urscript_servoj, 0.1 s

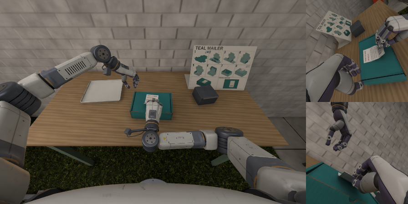R joints 44 18 -91 111 -49 -98 90, 513 9 888, 82 -4 -58, 57 -8 82, 0, tips 15 40 124, 21 52 125, 4 51 125, -12 52 121, -28 49 110. L joints 79 40 -77 83 102 -64 -36, 605 124 940, 0 0 -100, -27 96 0, 20, tips 15 -30 125, 21 -65 126, 4 -64 125, -13 -65 121, -27 -67 109. Torso joints 657. Base. Head 0 50. Camera 127 0 1364, 64 0 -77, 0 -100 0
servoj([0.7619, 0.3106, -1.5900, 1.9437, -0.8506, -1.7068, 1.5751]) # right
rq_move(255) # right
set_thumb([0.015, 0.040, 0.124]) # right
set_index([0.021, 0.052, 0.125]) # right
set_middle([0.004, 0.051, 0.125]) # right
set_ring([-0.012, 0.052, 0.121]) # right
set_little([-0.028, 0.049, 0.110]) # right
servoj([1.3818, 0.6921, -1.3434, 1.4471, 1.7764, -1.1150, -0.6337]) # left
rq_move(202) # left
set_thumb([0.015, -0.030, 0.125]) # left
set_index([0.021, -0.065, 0.126]) # left
set_middle([0.004, -0.064, 0.125]) # left
set_ring([-0.013, -0.065, 0.121]) # left
set_little([-0.027, -0.067, 0.109]) # left
set_torso([0.657])
set_base([0.000, 0.000, 0.0000])
set_head([0.0006, 0.8712])

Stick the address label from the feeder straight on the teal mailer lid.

set_thumb([0.015, 0.047, 0.122]) # right
set_index([0.021, 0.047, 0.123]) # right
set_middle([0.005, 0.049, 0.123]) # right
set_ring([-0.012, 0.051, 0.121]) # right
set_little([-0.028, 0.050, 0.110]) # right
servoj([1.3692, 0.6252, -1.3612, 1.4640, 1.7176, -1.0732, -0.5509]) # left
set_thumb([0.015, -0.029, 0.125]) # left
set_base([0.000, 0.000, 0.0001])
